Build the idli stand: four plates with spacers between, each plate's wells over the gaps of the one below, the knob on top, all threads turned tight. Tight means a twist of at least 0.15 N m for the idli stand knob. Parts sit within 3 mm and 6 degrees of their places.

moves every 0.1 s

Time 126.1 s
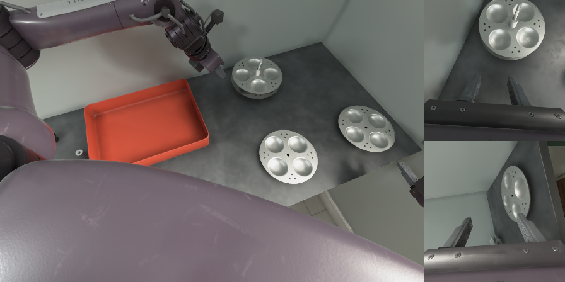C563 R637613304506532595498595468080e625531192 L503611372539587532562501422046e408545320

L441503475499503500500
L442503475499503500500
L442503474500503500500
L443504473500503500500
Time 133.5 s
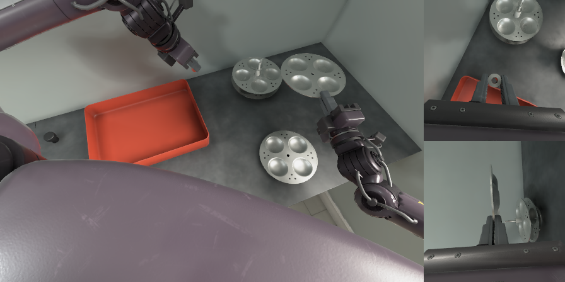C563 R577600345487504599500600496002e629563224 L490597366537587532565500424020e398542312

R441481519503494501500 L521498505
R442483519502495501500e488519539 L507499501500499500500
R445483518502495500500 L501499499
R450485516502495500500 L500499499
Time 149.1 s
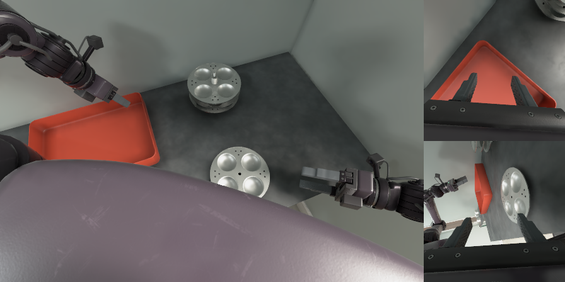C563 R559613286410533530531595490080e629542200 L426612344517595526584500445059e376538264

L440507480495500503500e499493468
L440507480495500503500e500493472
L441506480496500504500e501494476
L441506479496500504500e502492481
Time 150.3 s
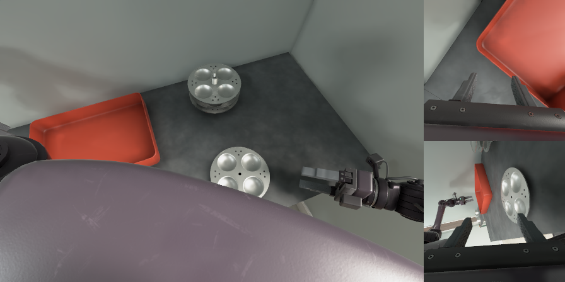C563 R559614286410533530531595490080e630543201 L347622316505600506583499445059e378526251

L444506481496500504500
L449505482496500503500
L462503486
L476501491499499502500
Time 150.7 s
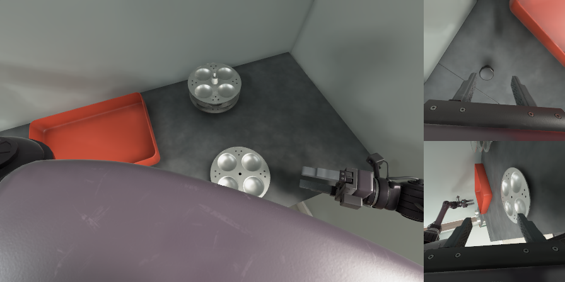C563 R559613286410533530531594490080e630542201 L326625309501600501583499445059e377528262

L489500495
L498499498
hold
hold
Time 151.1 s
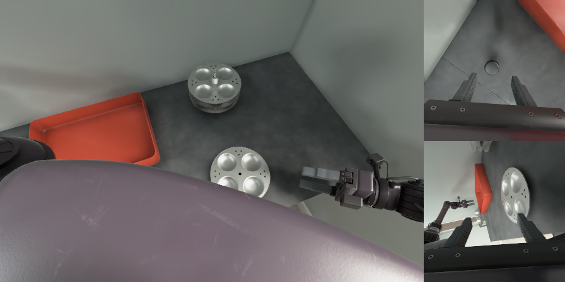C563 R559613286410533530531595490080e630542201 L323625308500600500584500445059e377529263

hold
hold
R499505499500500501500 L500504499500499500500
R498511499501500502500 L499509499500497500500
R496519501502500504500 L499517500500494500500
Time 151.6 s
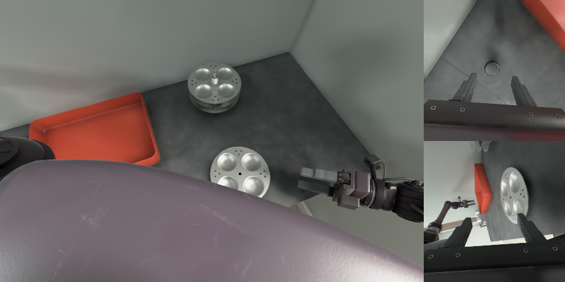C563 R559616286410531530530595490080e630543203 L322627308500600500585500447059e377530264

R493526502502501506500 L498523500500492500500
R490530503502501507500 L498524500500493500500
R488530502502501507500 L499522500500495500460
R486525503502501506500 L500518499500497501460
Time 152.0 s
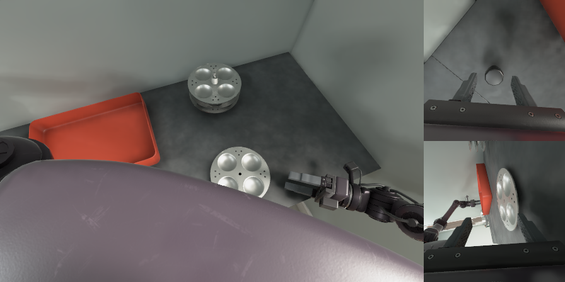C563 R554628287407521531520598493080e632552213 L321638308500600500590499456059e377535268

R485518504502501504500e500516523 L500513499500499501460
R486510504501500502500e499512517 L500508498500500500500
R487503505501500501500e499508510 L500504499500500500460
R485502505 L500501499500500500463
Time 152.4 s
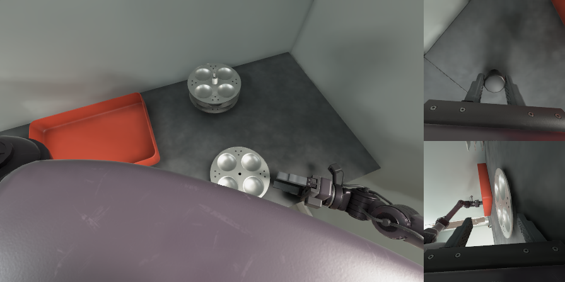C563 R549633290407517532516599495078e631557220 L321642308500600499590500457034e377537270

R483501505
R483501505
R484501504500500500460
R488501503500500500460
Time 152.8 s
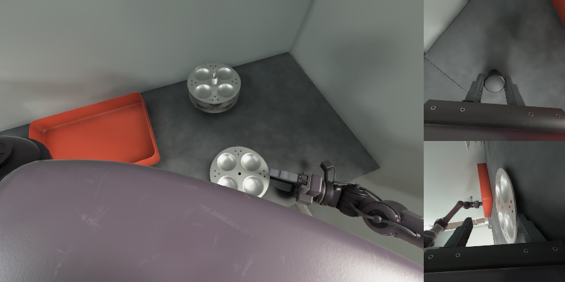C563 R543633292407517532516599495078e631559223 L321642308500600499590500457034e377537271

R491502502500500500460
R495501500500500499460
R497499499499500497460
R498500499499501496460 L500499499
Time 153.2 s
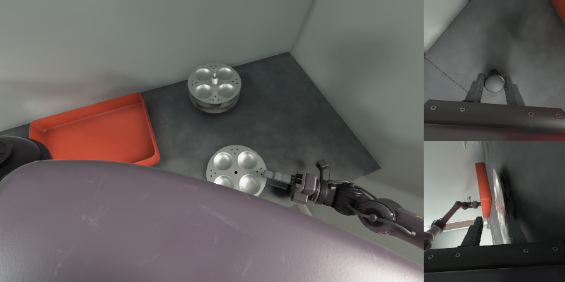C563 R540634292407520532519598493038e631559224 L321642308500600499590500457034e377537270

R499500500499500497462 L500496499
R499500500499500497500 L501488499
R500500500499500497500 L502480499
R501500499499500498500 L506474501501500500500e499492488
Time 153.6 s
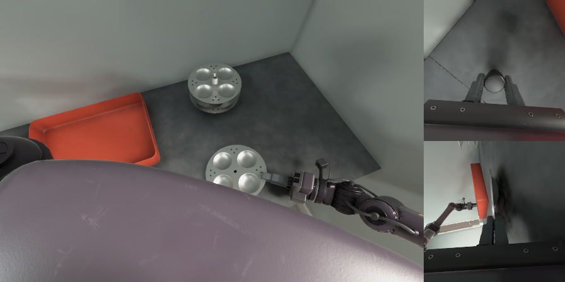C563 R540634292408525531523597492002e632558224 L322638308500600499590500457034e377534268

L512471505501501499500e499492486
L525471511502502498500e500490485
R500500499500500499500 L537474518502503497500e500490484
R500498499 L547476522503503496500
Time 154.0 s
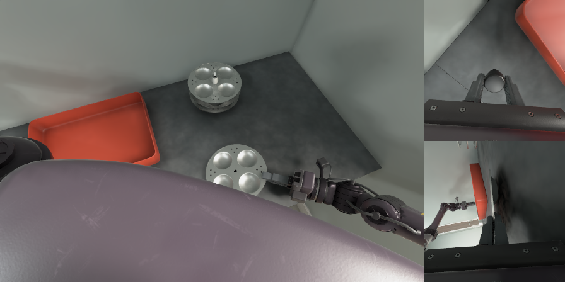C563 R540634292408525531524597492002e632558224 L332625314502600502589499455034e377530260

R501495499500500500500 L553478525503503496500e501490487
R501488499501500503500 L556480524503504496500e502490490
R501480499502500506500 L556481523504504496500e502490493
R501473499503500508500 L557482522504504496500e502492495
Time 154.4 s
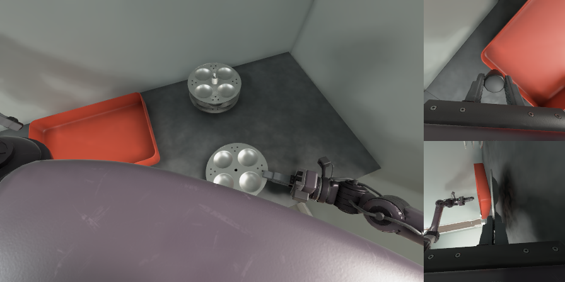C563 R540629292408521532520598493002e632557222 L355617325508599507586497450034e378525255

R501469500504501509500 L558483522504504496500
R500470507504505508500 L558484521504504496500
R498475515503509506500 L558485520504504495500e500498504
R496481526503514505500 L560486520504504495500e500499509
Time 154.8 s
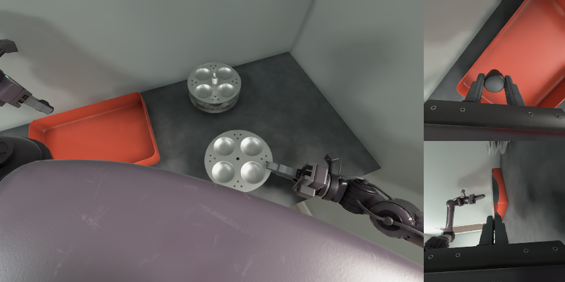C563 R539617296409510539509599496002e632555218 L381609335514598512583495444034e378524255

R495486535502518504500 L560487519504504496500e499505512
R494488539502520503500 L560488518504504497500e498509514
R494488540502521502500 L561489517505503496500e499511517
R495489540502522502500 L561490517505503496500e499514521
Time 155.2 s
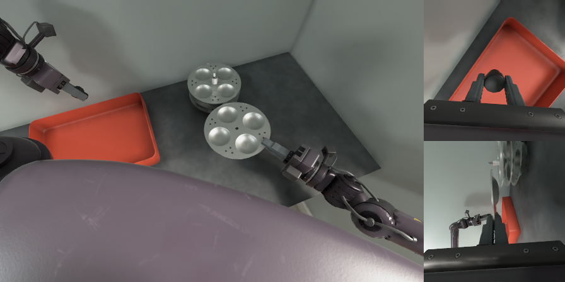C563 R536612313424505564504600497002e630561223 L407605344520596517579495439034e377527261

R496489539502522502500 L561491516504504497500
R496489535502520502500 L561492515504504497500
R496491530502517502500e489523524 L562492514505504496500
R498494520502512502500 L562493514505504496500
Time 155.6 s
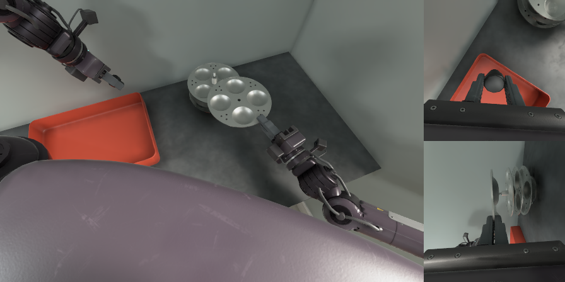C563 R534607329446502584501600499002e626571232 L434601352526594522575495434034e378534274

R499496511501507501500 L562493513505504497500
R500498504 L562494512505504497500
R500498500501501500500 L563495512505503497500
L563495512505503497500e526519546
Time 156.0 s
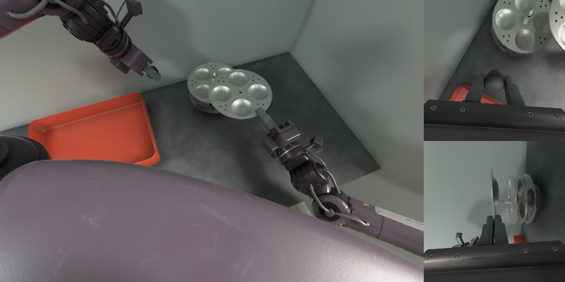C563 R534606332452501588500600499002e625574234 L462599359531591527571497430034e385543293

L562496511505504497500e532515545
L559497510505504497500e533512540
L553498508504503498500
L539498505503502498500
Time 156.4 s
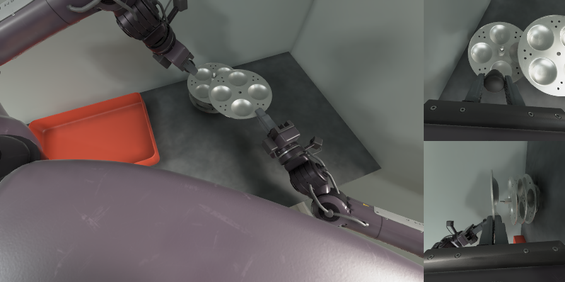C563 R534606332452501588500600499002e624574234 L487598364536588531567499426034e398549311

L525498502502501498500e516499514
L511499500e506495506
L503499500501500500500
hold
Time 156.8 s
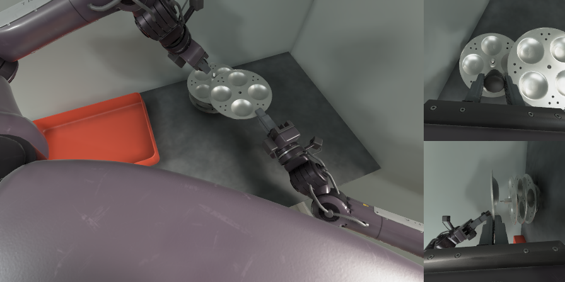C563 R534606332452501588500600500002e624574234 L494598365537587533567500425034e402549314

L499499499
hold
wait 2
L499500499
hold
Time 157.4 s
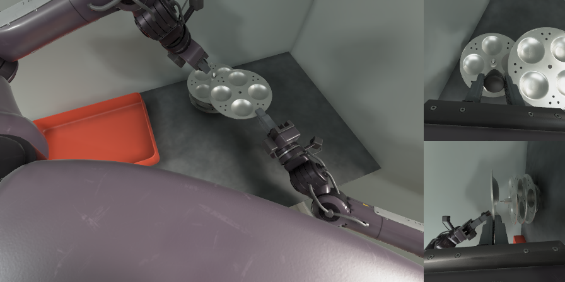C563 R534606332452501588500600500002e624574234 L494598365537587533567500425034e402549314

L499499499
hold
R499499499
R497499502
R494499506
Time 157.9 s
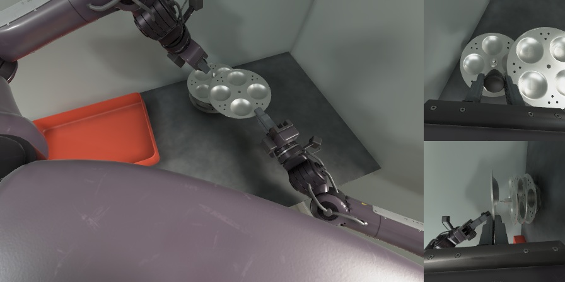C563 R533606333452501588500600500002e624574235 L494598365537587533567500425034e402548314

R489499514501500501500
R483499522
R478499528
R475499532
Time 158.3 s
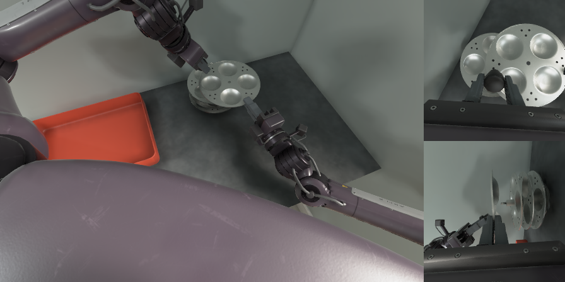C563 R524606343452500588500600500002e619580244 L494598365537587533567500425034e402548314

R475499531e480510532
R477499529
R482502522
R489504515
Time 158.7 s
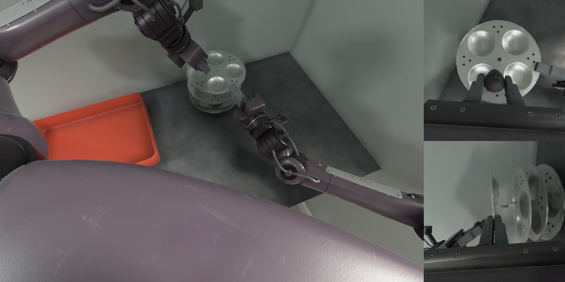C563 R515608355452500588500600500002e610584255 L494598365537587533567500425034e402548314

R494505508
R497504502
R500502499
hold
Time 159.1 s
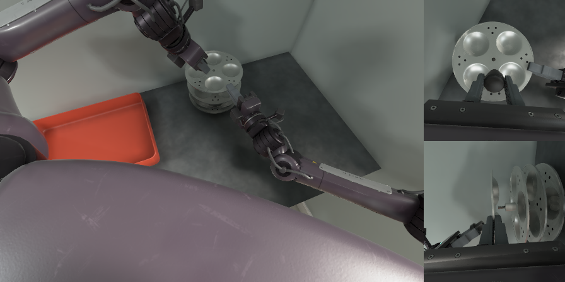C563 R514609357452500588500600500002e607586257 L494598365537587533567500425034e402549314

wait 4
R501499499
R501501499
R501502499
R500504498
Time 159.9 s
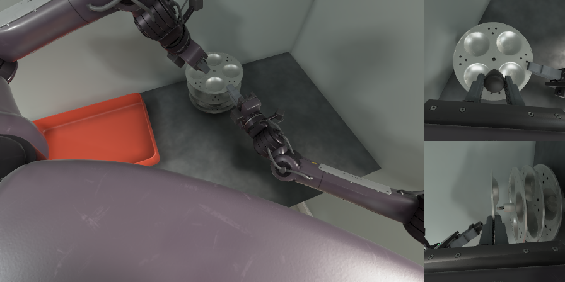C563 R514610357452500588500600500002e607586257 L494598365537587533567500425034e402548314

R500506498
R500505498
R501504499
R501502499
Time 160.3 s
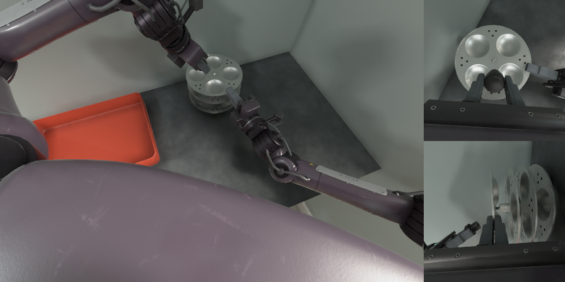C563 R514613357452500588500600500002e606587257 L494598365537587533567500425034e402548314

hold
hold
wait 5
L501497498498496499500
R501500498500500500500 L501493498495490498500e505495505
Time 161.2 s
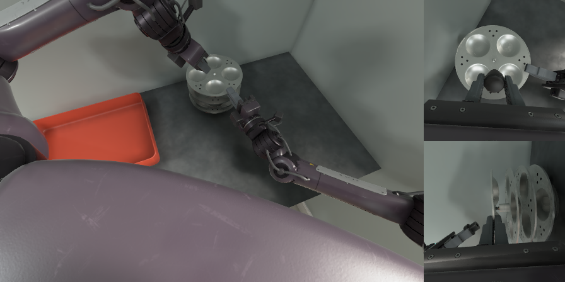C563 R514613357452500588500600500002e606587257 L494597365537587532570497429034e402548314

R501502498499500499500 L501489499490483498500e510485510
R501503499499500499515 L502486500486476497500e514478513
R501503499e498500501 L504484502485471497500e518475514
R500502499e498498502 L505484503485469497500e521473514
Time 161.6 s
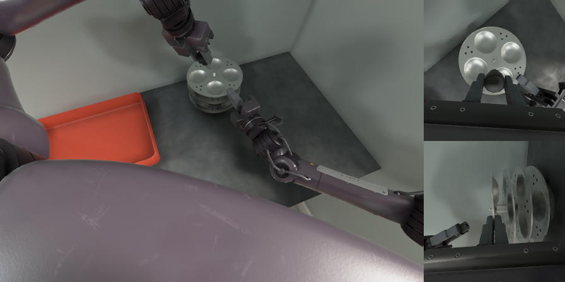C563 R514615357452502588501600498002e607587257 L495591366530592527591481462034e407540319

L507488505485468498500e523472513
R500500498500500500500 L509492506485467498500e526472512
L511497508487466499500e529474511
L511502508488466500500e531477510
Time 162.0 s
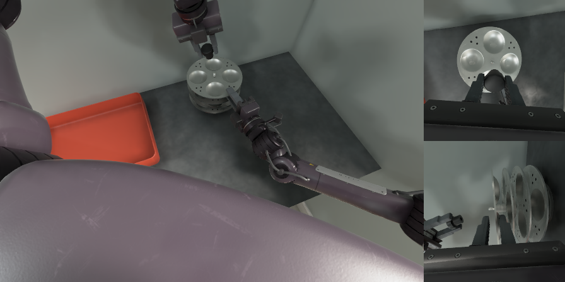C563 R514615357452502588501600498017e606587257 L499589370521596519596476516034e417527324

R501499498 L510508507488466500500e530479508
R502498496 L508512506489466500500e529481506
R504499491 L506515504490466501500e527484504
R506498486 L504516502491466502500e529487504
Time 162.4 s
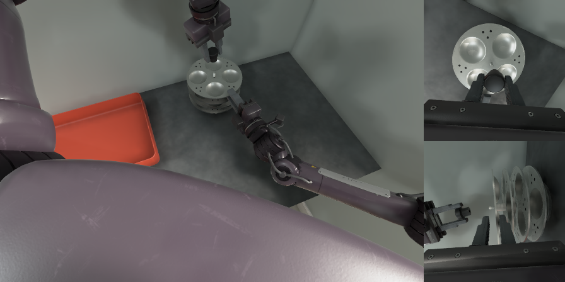C563 R515615354452502588501600498017e607586256 L502595372512599511574484565034e430519326

R509498483 L503516501492465503500e529489503
R510498481 L502516500492465503500e528492503
R508499484 L500516499493467504500e525500504
R505499489 L499515498495470504500e522504504
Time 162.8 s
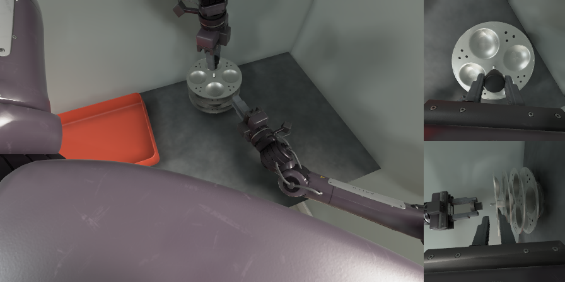C563 R519615348452502588501600498017e611585251 L502603373503600503533496594034e440516328

R502499494 L499512498496478503500e518504503
L499507499498486502500e513502502
L499503499499493501500e508502501
hold
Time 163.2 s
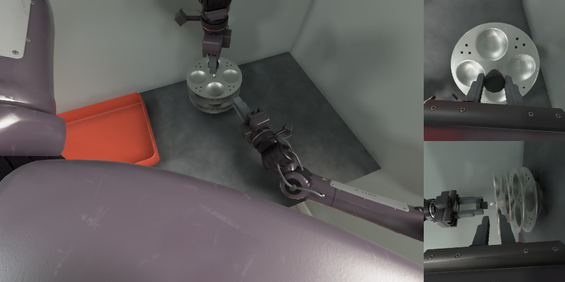C563 R519614347452502588501600498017e612584250 L502606373500600500514500599034e445516329

hold
R500499499
hold
hold
R499500499
hold
R499500499
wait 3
L501500499
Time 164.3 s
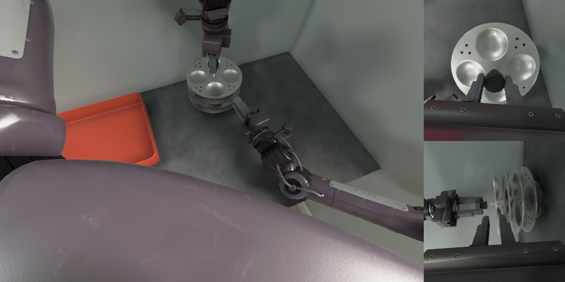C563 R519615347452502588501600498017e612585250 L502606373500600500515500599034e445516329

hold
L501502499
L501504500
L501506500
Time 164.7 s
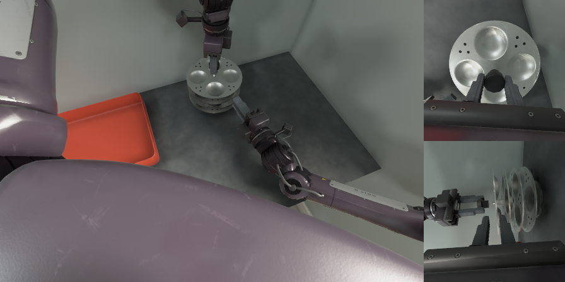C563 R519614347452502588501600498017e612585250 L503607373500600500515500599034e446517329

L500506499
L500505499
L500504499
L500502498
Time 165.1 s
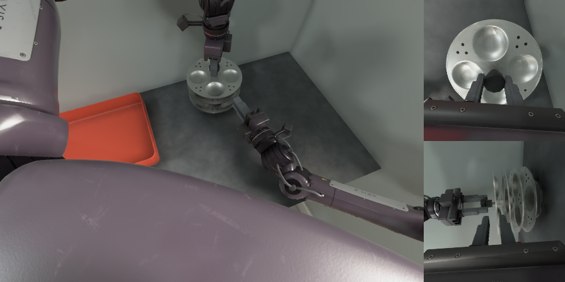C563 R519614347452502588501600498017e612585250 L503610373500600500515500599034e446519329

hold
L500500499
hold
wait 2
L500500498500513500500
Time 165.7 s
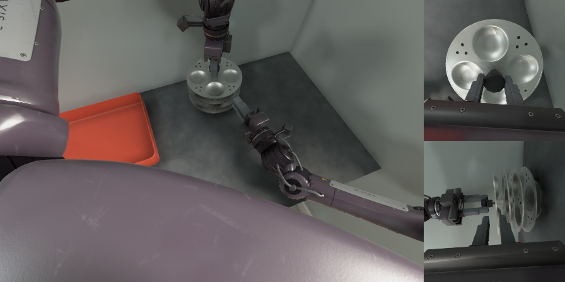C563 R519614347452502588501600498017e612585250 L503610373500600500515500599034e446519329

L500502498500528500500
L500503498500542500500
L499503498500552500500
L499503497500556500500
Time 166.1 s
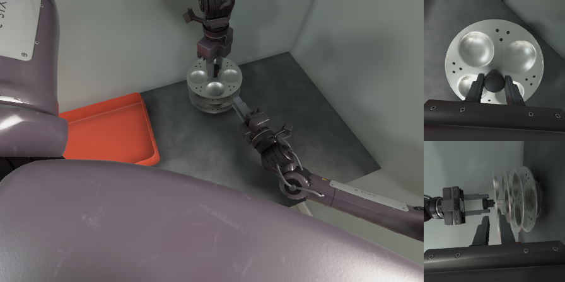C563 R519614347452502588501600498017e612585250 L503611373500600500568500573034e448516329

L499505497500557500500e502502501
L499505498500557500500e500506502
L499505498499558500500e501504501
L499505498499558500500e501503501
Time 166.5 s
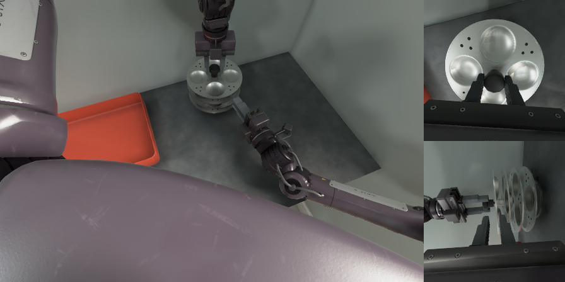C563 R519615347452502588501600498017e612585250 L503611374500600500600500495034e448516329

L499505498500557500500e501503501
L499505498500557500500e501503501
L499505498499558500500e502505502
L499505499499557500500e502505502
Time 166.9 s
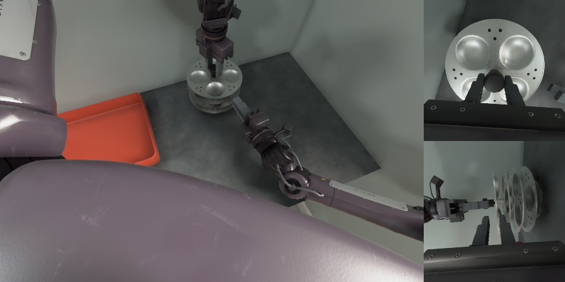C563 R519615347452502588501600498017e612585250 L502611374500600501560500420034e447516329

L499505499500557500500e503503501
L499504499500558500500e503503501
L499504499500558501500e504505502
L500504499500557501500e504503501
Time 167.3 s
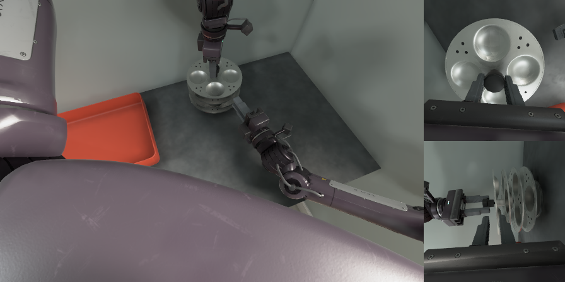C563 R519615347452502588501600498017e612585250 L502611374500600500477500403034e447516329

L500504499500555500500e506499500
L500504499500547500500
L500504499500535500500
L500504498500519500500
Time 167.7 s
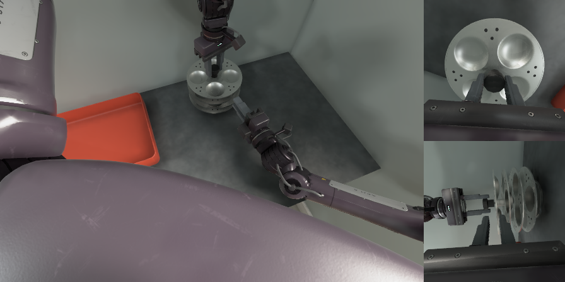C563 R519615347452502588501600498017e612585250 L502611374500600500420500440034e449513328

hold
hold
L500504498500500500515
hold
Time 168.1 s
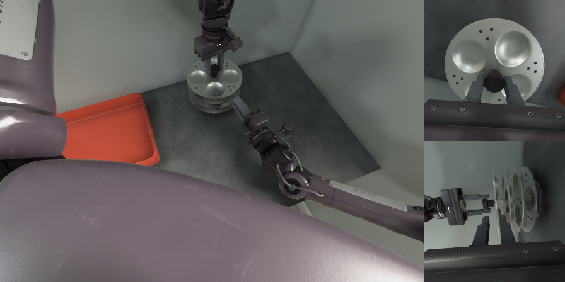C563 R519615347452502588501600498017e612585250 L502611374500600500417500445034e449513328

hold
hold
L499499499500497500500
L499498498500487500500
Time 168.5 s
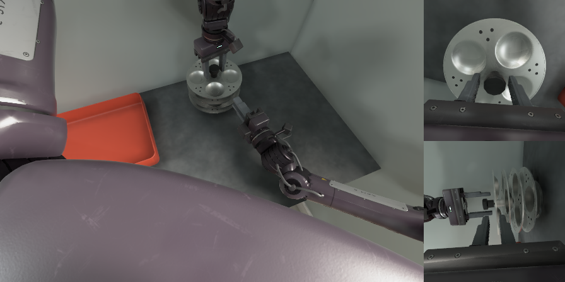C563 R519615347452502588501600498017e612585250 L502613374500600500418500443049e449514328

L499498498500473500500
L500498499500459500500
L500498499500449500500
L500498498500445500500
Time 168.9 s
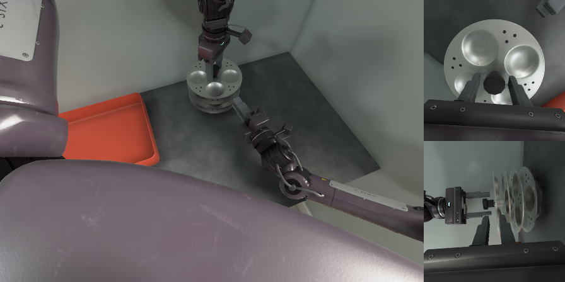C563 R519615347452502588501600498017e612585250 L502612374500600500462500407049e447517329

L500498498500443500500
L500499498501443500500
L499499499500444500500e501507502
L499500499500444500500e504503501
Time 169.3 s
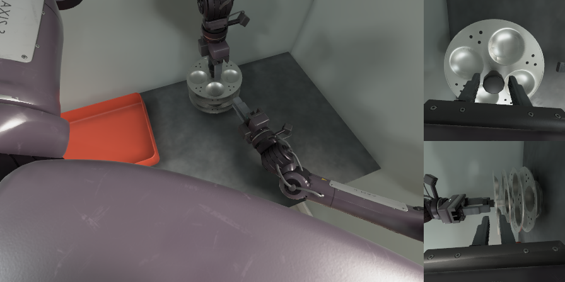C563 R519615347452502588501600498017e612585250 L502612373500600500546500411049e445522330

L501499499500444500500e504500500
L500499498500444500500e503500500
L500499499500444500500e503499500
L500500499500443500500e504500500
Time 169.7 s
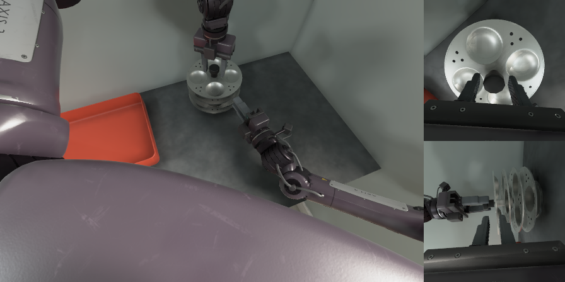C563 R519615347452502588501600498017e612585250 L503612373500600500597500477049e445521330

L500499499500443500500e504503501
L499499499500444500500e502500500
L499499499500444500500
L499499498500443500500e504502501
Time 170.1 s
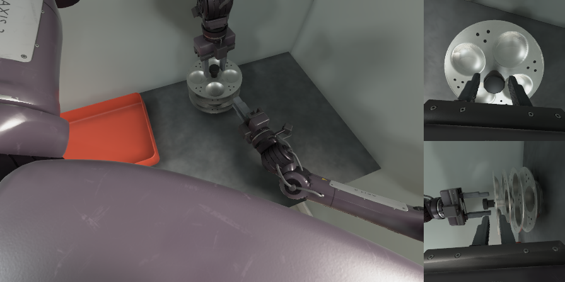C563 R519615347452502588501600498017e612585250 L503611374500600500581500559049e445522330

L499500499500443500500e505502501
L500499499500444500500e504499500
L500500498500444500500e504502501
L500499499500444500500e505502501
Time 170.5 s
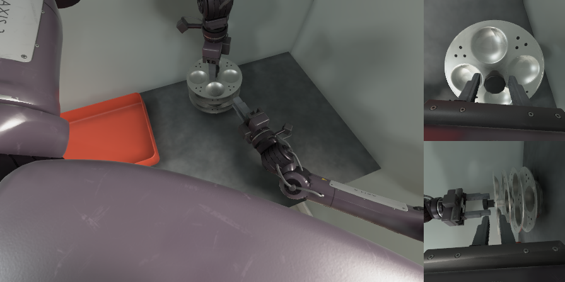C563 R519615347452502588501600498017e612585250 L503612373500600500508500600049e445522330

L499500499500443500500e504500500
L500499499500443500500e503501500
L500499498500444500500e503500500
L499499499500444500500
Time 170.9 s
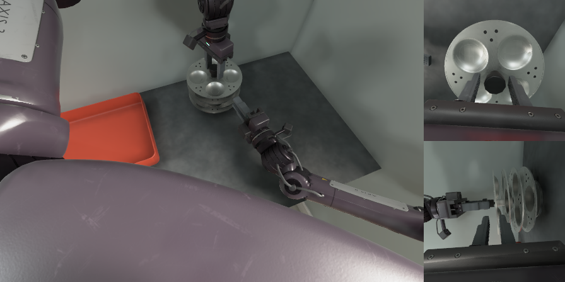C563 R519614347452502588501600498017e612585250 L503612373500600500429500571049e445521330

L499499499500445500500e503502501
L499500499500454500500
L500499498500466500460e502501500
L500500498500481499460
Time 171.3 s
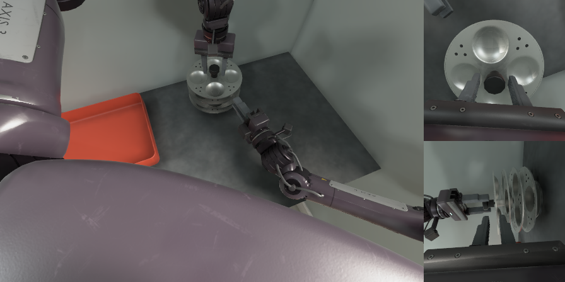C563 R519615347452502588501600498017e612585250 L502612373500600500400500509049e445522330

L500499499500494500460
hold
hold
L500499499500501500460
